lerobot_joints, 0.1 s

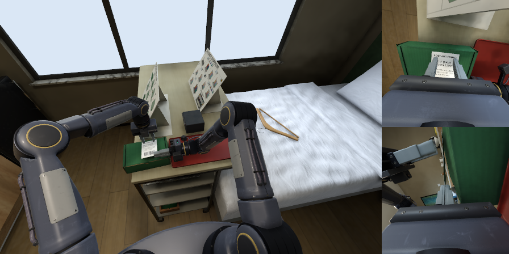R joints -1 68 -6 90 -96 -74 121, 493 55 90, 1 100 -5, -16 -4 -99, 0. L joints 5 59 34 72 -53 70 43, 582 89 99, 4 0 -100, 3 -100 0, 38. Torso joints 534. Base. Head -12 47. Camera 52 -17 728, 67 -14 -73, -21 -98 0
{"right_j1.pos": -1.2, "right_j2.pos": 68.4, "right_j3.pos": -6.2, "right_j4.pos": 90.4, "right_j5.pos": -96.5, "right_j6.pos": -74.3, "right_j7.pos": 120.9, "right_grip.pos": 0, "left_j1.pos": 4.5, "left_j2.pos": 58.7, "left_j3.pos": 34.0, "left_j4.pos": 71.8, "left_j5.pos": -52.8, "left_j6.pos": 69.9, "left_j7.pos": 43.4, "left_grip.pos": 35, "t1.pos": 534.2, "forward.pos": 0.0, "left.pos": 0.0, "turn_left.pos": 0.0, "pan.pos": -12.0, "tilt.pos": 47.0}

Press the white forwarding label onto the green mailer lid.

{"right_j1.pos": -1.3, "right_j2.pos": 68.4, "right_j3.pos": -6.2, "right_j4.pos": 90.4, "right_j5.pos": -96.5, "right_j6.pos": -74.3, "right_j7.pos": 120.9, "right_grip.pos": 0, "left_j1.pos": 4.9, "left_j2.pos": 60.1, "left_j3.pos": 32.9, "left_j4.pos": 72.3, "left_j5.pos": -53.6, "left_j6.pos": 67.8, "left_j7.pos": 43.8, "left_grip.pos": 35, "t1.pos": 534.2, "forward.pos": 0.0, "left.pos": -0.2, "turn_left.pos": 0.0, "pan.pos": -12.1, "tilt.pos": 47.0}
